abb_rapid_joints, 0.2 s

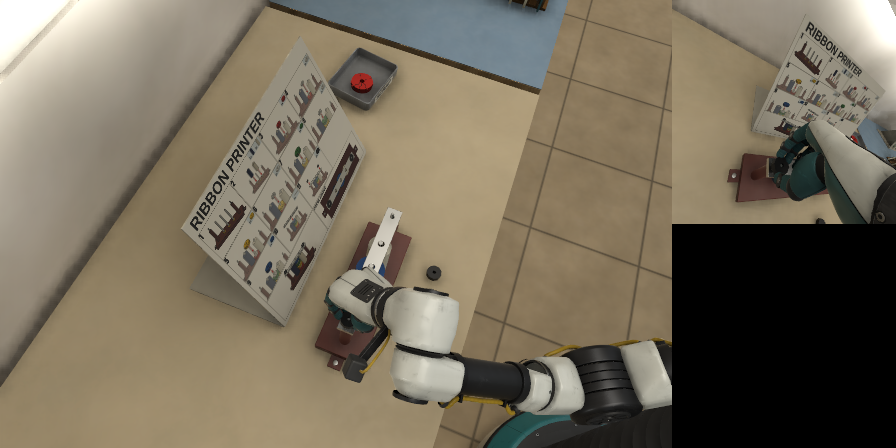R joints 55 -8 68 -32 -92 41, 657 -240 128, 0 0 -100, 70 -71 0, 18, tips 10 30 124, 21 63 125, 4 63 125, -12 58 122, -28 61 109. Torso joints 300. Base. Camera 705 56 977, -2 -48 -88, -100 -3 5
MoveAbsJ [54.6,-7.6,67.7,-32.5,-91.7,41.1], vmax, fine, tool0;
g_MoveTo 18.0;
Set_thumb [10.5,29.7,123.8];
Set_index [21.1,62.7,125.0];
Set_middle [4.4,62.5,125.2];
Set_ring [-12.2,58.4,121.7];
Set_little [-27.9,60.9,109.0];
Set_torso [299.5];
Set_base [0.0,0.0,0.0];

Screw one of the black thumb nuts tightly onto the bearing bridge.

MoveAbsJ [54.3,-7.3,68.4,-31.6,-91.4,40.0], vmax, fine, tool0;
g_MoveTo 3.4;
Set_thumb [24.5,59.7,111.8];
Set_index [19.9,48.5,120.1];
Set_middle [4.6,53.1,121.2];
Set_ring [-12.3,58.3,121.7];
Set_base [0.1,0.1,0.0];
